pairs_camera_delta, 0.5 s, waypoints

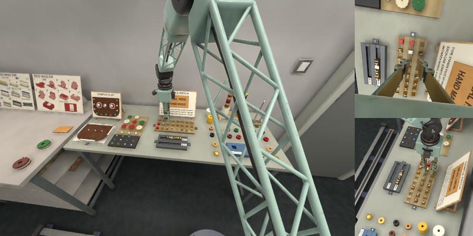R -75 -4 909, 0 78 63, 11 -63 77, 27. Camera 660, 0 -76 -65

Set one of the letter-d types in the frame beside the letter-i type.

position x=-1 y=-8 z=+23 rotation rx=+1.3 ry=-0.3 rz=-0.3
